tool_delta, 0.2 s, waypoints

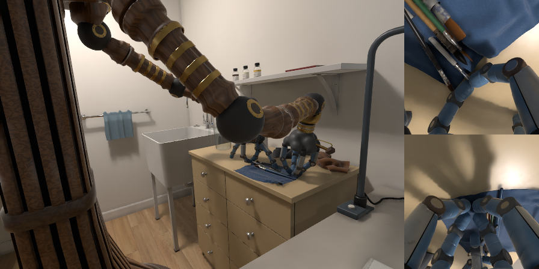R 359 326 801, -12 97 21, -95 -17 25, 12, tips 0 -16 179, 15 0 179, 0 16 179, -15 0 179. L 223 339 977, 0 100 0, -76 0 -64, 0, tips 0 9 162, 131 0 168, 0 -9 162, -130 0 169. Base. Camera 494, -1 18 98, 100 7 0

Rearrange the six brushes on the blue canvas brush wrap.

R500500501500500500504t500496502i501500500m500500500r500500500 L497499496500500503500t500498498i495500504m500504497r505500504 B500500500
